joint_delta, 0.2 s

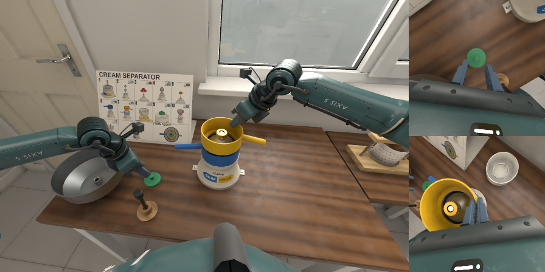R joints 83 31 -79 94 -100 68 11, 546 -39 203, 30 40 -87, 78 -63 -1, 5. L joints 64 70 -79 120 -107 64 7, 417 249 82, 24 -23 -94, -70 -71 -1, 38. Torso joints 337. Base. Camera 112 10 532, 73 9 -67, 12 -99 0

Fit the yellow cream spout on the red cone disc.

R490501496500492491499495
